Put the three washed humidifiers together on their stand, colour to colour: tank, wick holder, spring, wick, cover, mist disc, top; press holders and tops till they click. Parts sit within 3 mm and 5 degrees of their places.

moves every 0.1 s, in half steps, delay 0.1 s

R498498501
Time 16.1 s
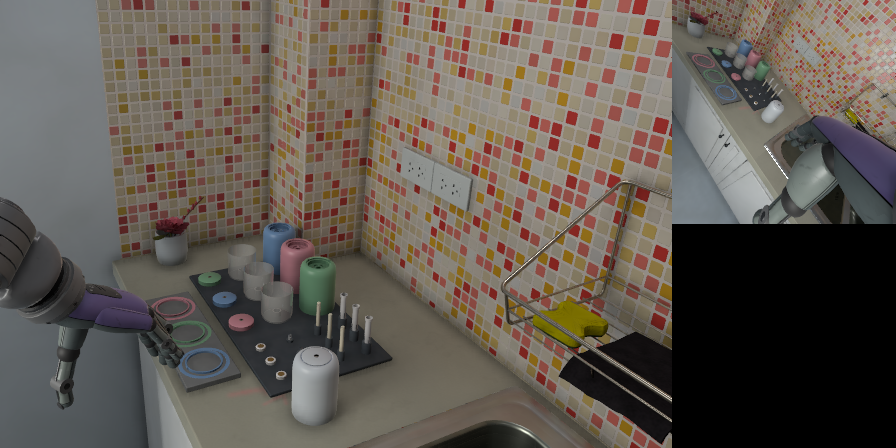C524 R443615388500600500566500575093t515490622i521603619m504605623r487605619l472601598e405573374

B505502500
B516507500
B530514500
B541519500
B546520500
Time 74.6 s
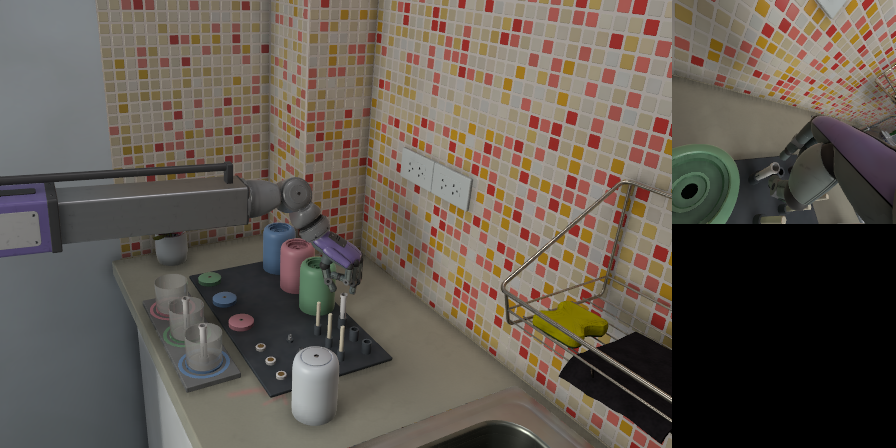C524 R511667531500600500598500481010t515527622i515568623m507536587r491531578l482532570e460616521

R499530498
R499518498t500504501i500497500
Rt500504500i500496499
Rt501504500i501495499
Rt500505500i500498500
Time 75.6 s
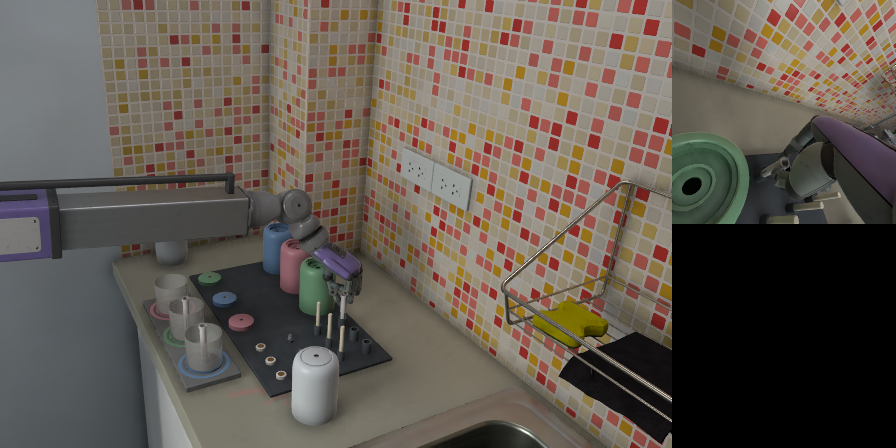C524 R511672531500600500598500481000t515538623i516563622m507536587r491531578l482532570e461620521

Rt500504498i500497499m500500499r500500499l501500500
Rt501509496i500494499m500498496r500499496l501499497
Rl502499496
Rt501507497m500498496r500499496
R497486500m500498496r500499496l502499496
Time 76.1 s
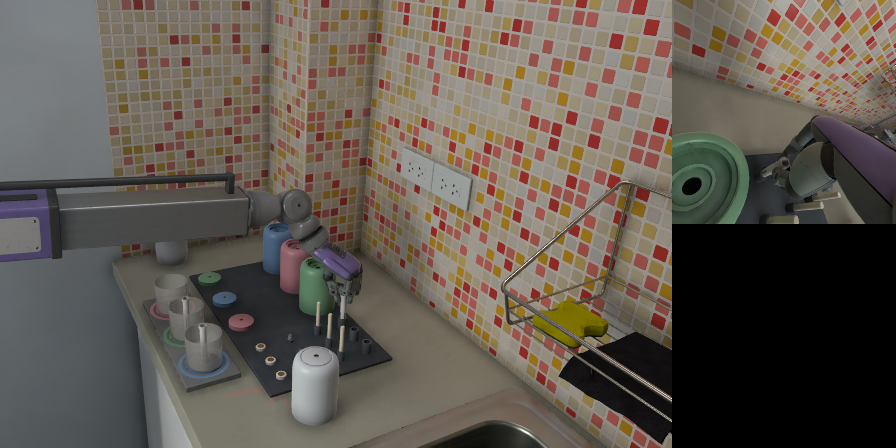C524 R511672531500600500598500481000t515538622i516562622m507535584r492530575l483531566e461620521

R497466500m500498496r500499496l501499496
R493448500t501508497m500498496r500499496l501499496
R486438501m500499496r500499496l501500497
R462442503500502500500m500499496r500499496
R430458507500504500500m500499496r500499496l500501498
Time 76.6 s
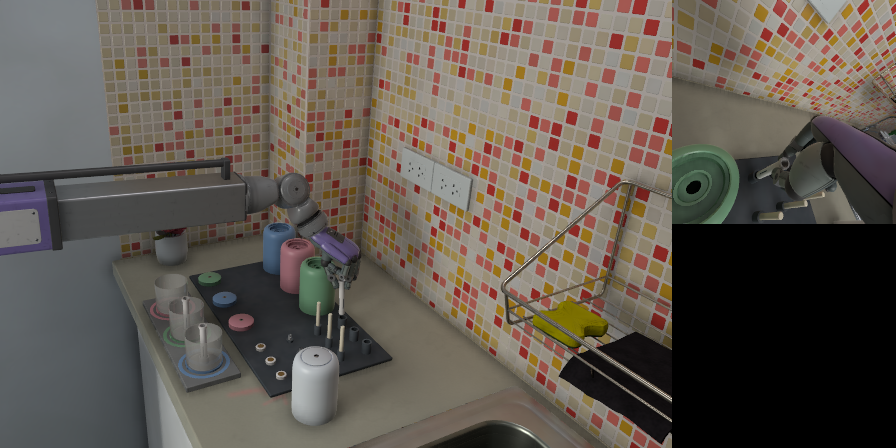C524 R508661531500600500598500481000t515538622i516561622m507533579r492529570l484530561e457610522

R404470511500504500500m500499496
R394474511500504500500
R394474511498506501500m500500497r500501498
R396474510500506503500
R397476512501506502500
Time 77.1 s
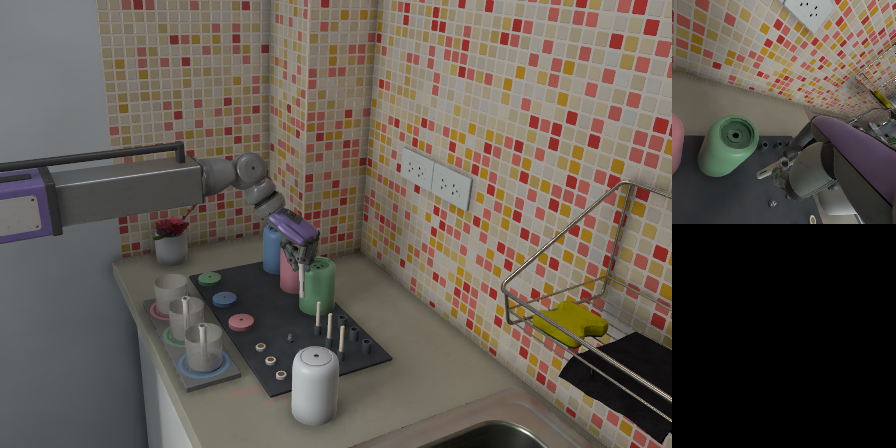C524 R484654534500600500597500477000t515538622i516561622m507533574r492529567l483531559e434605524

R396476510m500500499r500500497
R408478510500504500500
R426482507498504501500
R455488503
R478494501
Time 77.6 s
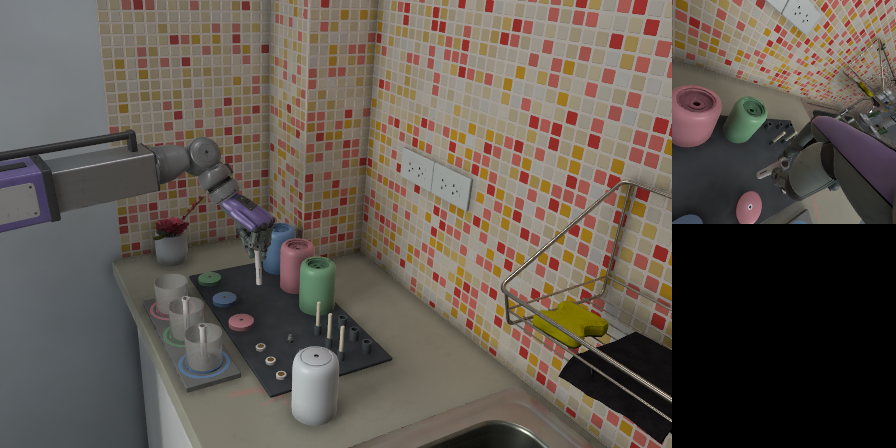C524 R463650537501600500596499473000t515538622i516561622m507533573r492529566l483531559e415601526

hold
hold
hold
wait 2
R502500499
hold
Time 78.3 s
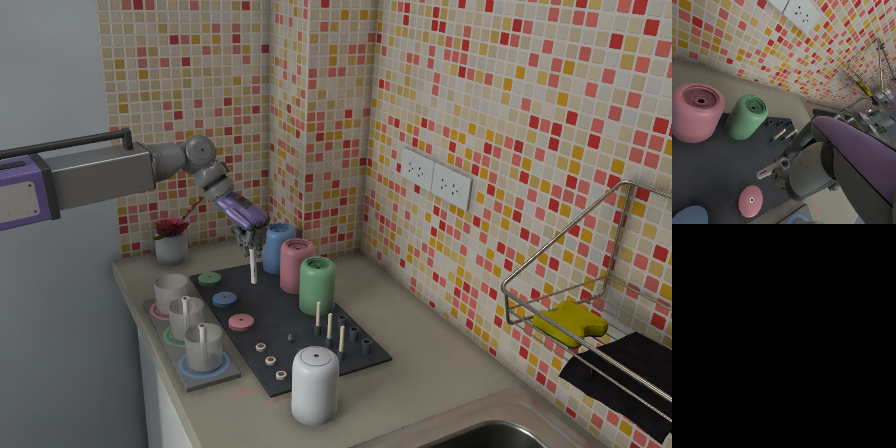C524 R463650537500600500596500473000t515538622i516561622m507533573r492529566l483531559e415601526

hold
hold
R473498500501500502500
R442496503
R410496506501500502500
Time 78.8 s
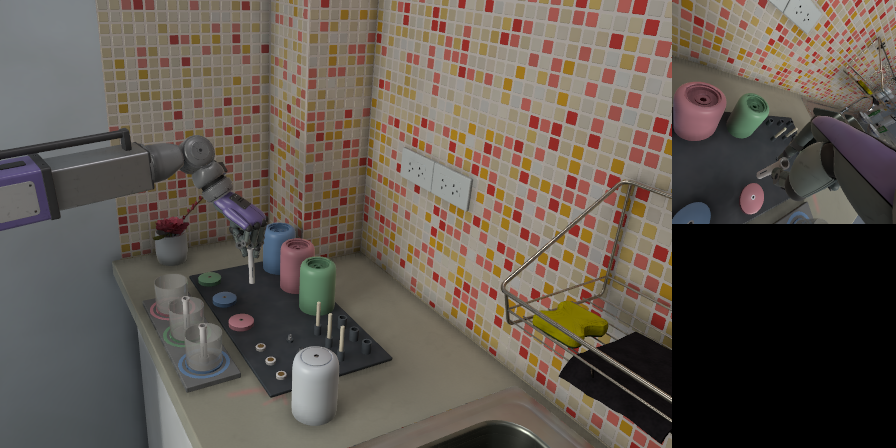C524 R458650537500600500596500473000t515538622i516561622m507533573r492529566l483531559e410601526

R396496510501500502500
R384496511502500503500
R381496511
R384496511501500504500
R391502511501500504500
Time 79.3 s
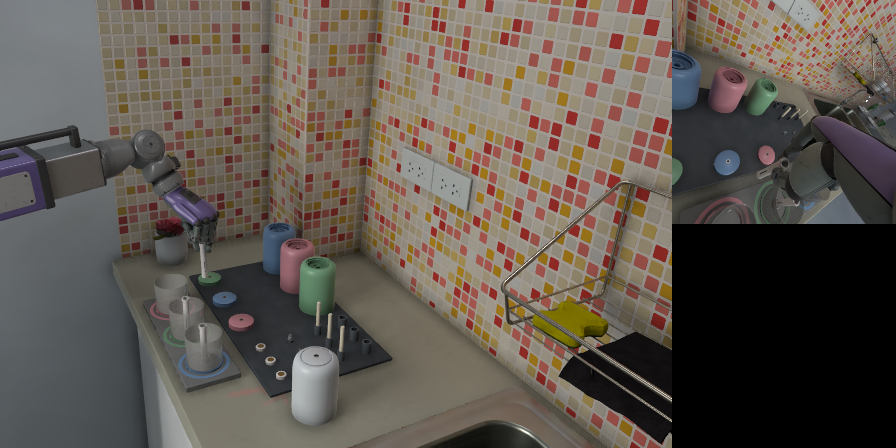C524 R430649540498600501596502473000t515538622i516561622m507533573r492529566l483531559e386600525

R414526508
R442552506
R472572503
R490576500
R499558498501500502500
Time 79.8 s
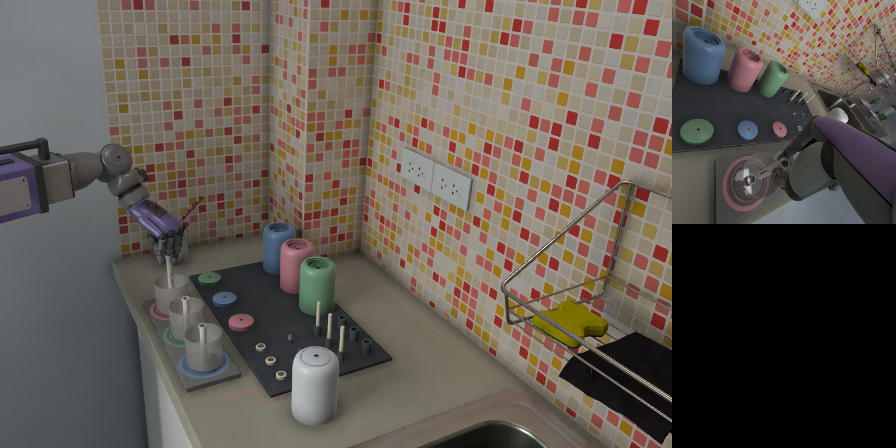C524 R417662542497600501596503473000t515538622i516561622m507533573r492529566l483531559e374611525

R500538497
R500524497
R500518497
R502510499
hold
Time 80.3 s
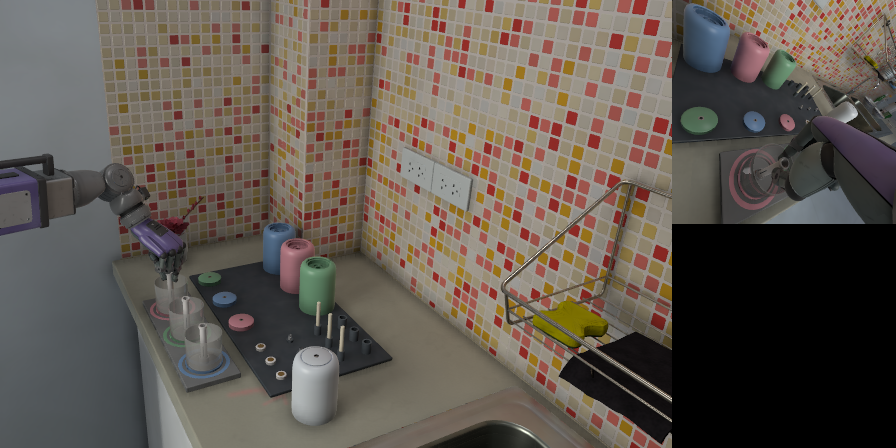C524 R417669541497600502596504473000t515538622i516561622m507533573r492529566l483531559e375616525

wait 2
R499500498t500504499i500497500r500500499
Rt500499500i500499500r500500501l501500500
Ri500501500r499500500l500500499
Rr500500499l499500500
Rt501500499i500502500r500500499l500500501
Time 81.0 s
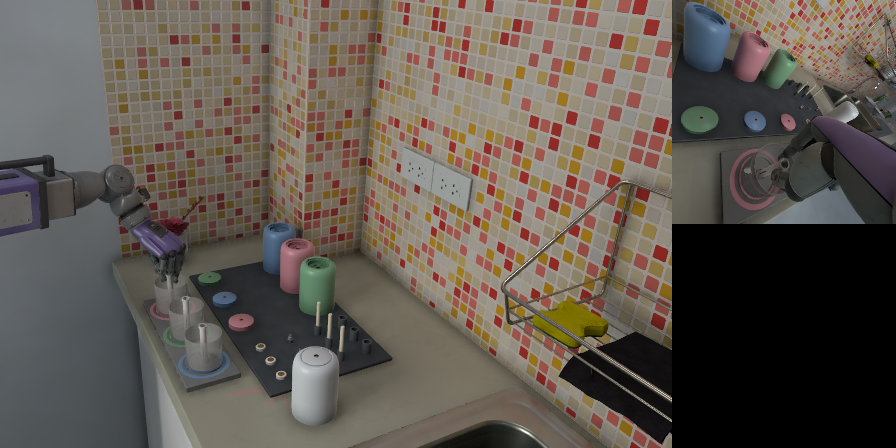C524 R417670542497600502596504473000t515536622i516562622m507533573r492529567l483531558e375617525

Rt500499499l500500501
Rt500495500i499505501m500500501r500500501
Rt500491501i499507501m500502505r500501504l500501504
Ri499505501m500502506r499501506l500501507
Rt500495500i500502500m500502506l500500505
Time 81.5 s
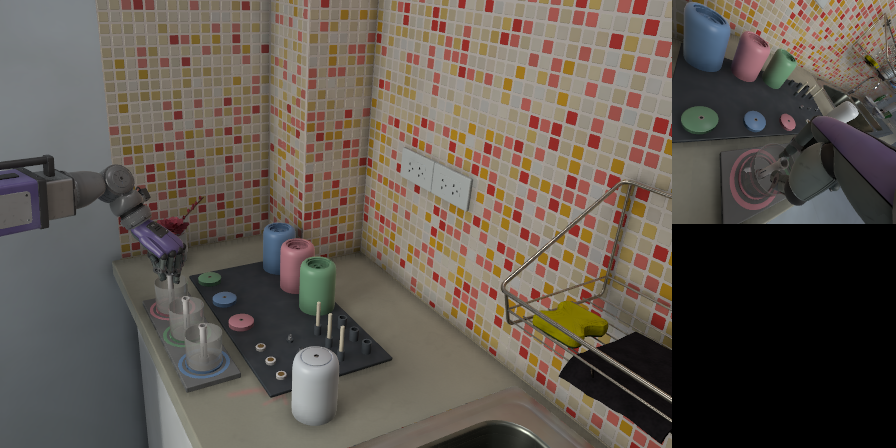C524 R417669542497600502596504473005t515531622i515568623m507534576r492529569l482531561e375616525

Rl500500506
Rm500501503r500501503l500500505
Rm500501503r500501503
Rm500501503r500501503l500501504
Rm500501503r500501503
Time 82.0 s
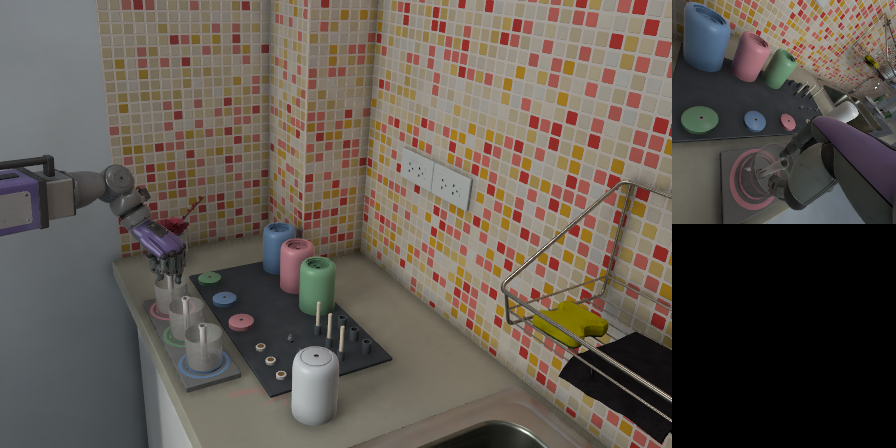C524 R417669542497600502596504473010t515528622i515568623m507536583r491531577l482532569e375616525

hold
Rm500500502
R500496497m500500503
R500480497499500498500
R497464500496500495500
R485466506498500494500
R473480510
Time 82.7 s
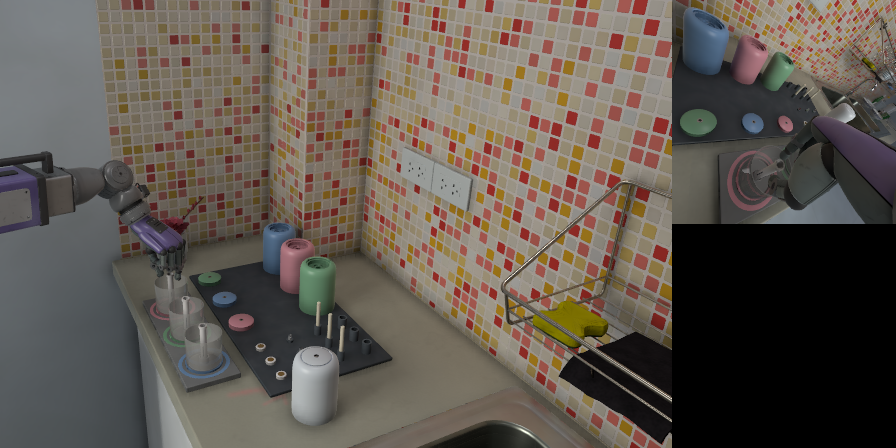C524 R417665542499600500596501473010t515528622i515568623m507536587r492531578l482532570e373613526

R476500508499500498500
R488516504
R497522500
R499522498i500499500
R499522498
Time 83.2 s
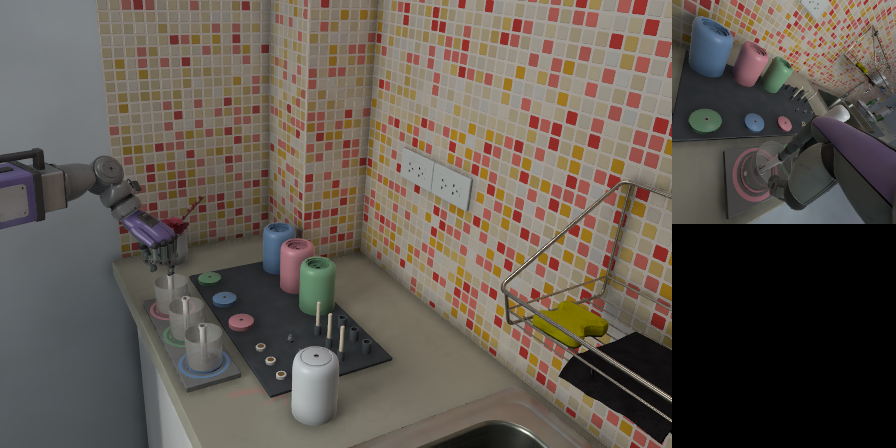C524 R413665543501600500596499473010t515528622i515569623m507536587r492531578l482532570e370614527

hold
hold
R502504499i500498500
R502486499
R502472499
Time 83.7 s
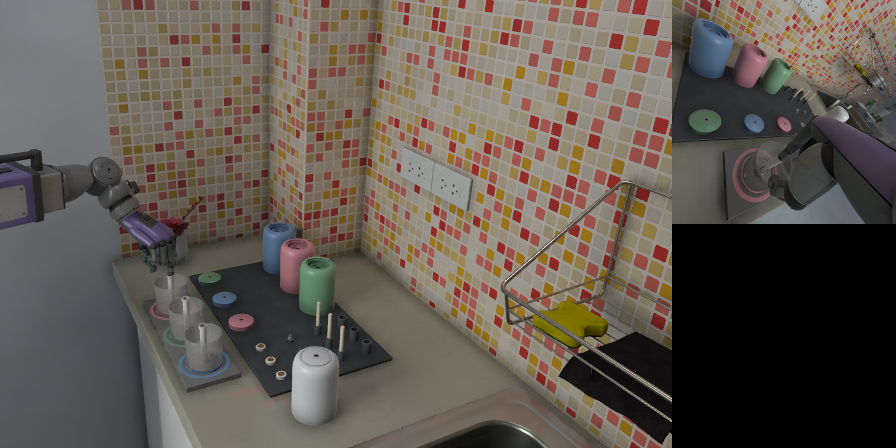C524 R413665543502600500596498473010t515527622i515569623m507536587r492531578l482532570e369614527

R499462498
R499472498
Ri500501500
hold
hold
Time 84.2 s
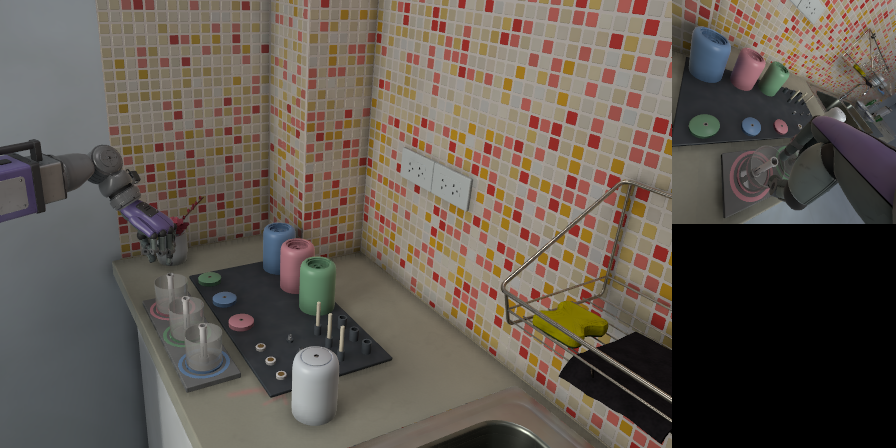C524 R413659543500600500596500473010t515527622i515568623m507536587r492531578l482532570e370609527

R500500497t500498500i500502500
Rt500491502i500511500
Rt500478503i500523499
Rt500469501i500530496
Rt500472498i501525495
hold
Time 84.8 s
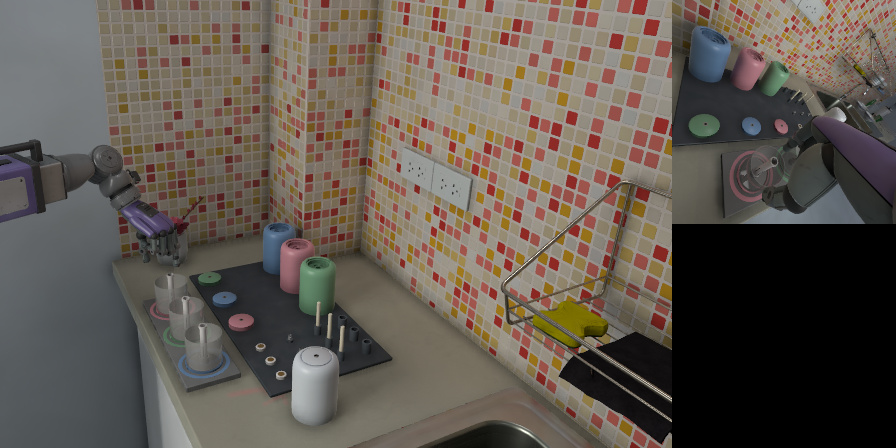C524 R413659543500600500596500473048t515502624i515594621m507536587r492531578l482532570e370609527

Rt500492498
hold
hold
R516502491t500504500i500497501
R531508482t500508500i500494502
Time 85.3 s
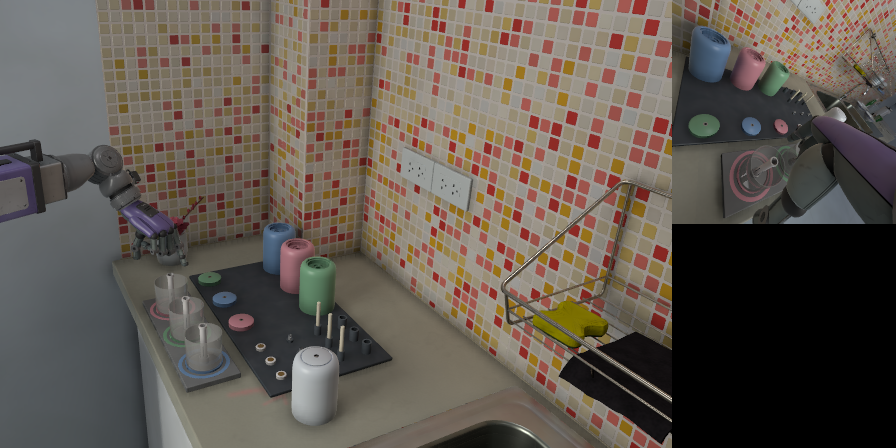C524 R414660543500600500596500473064t515491622i516603619m507536587r492531578l482532570e371609527

R550514473t500511500i499491503
R562516467t500510499i499490502
R570518463t500510494i499490498
R573520461t500511488i500490492
R573520461t500509487i501490487
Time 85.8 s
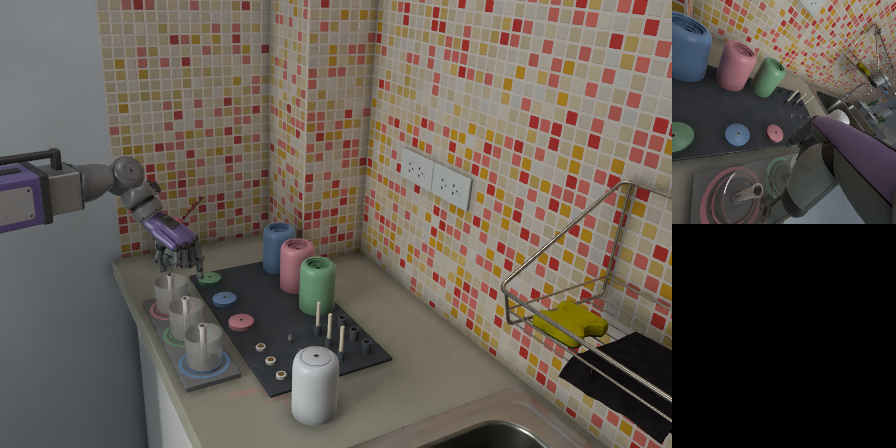C524 R429664535499600500596501473039t515508616i515588619m507536587r492531578l482532570e384613521

R575520460t501510490i502490487
R573518461t501510493i501490491
R573520461t501510496i501490496
R573520461t501510497i501491498
R573520461t501509499
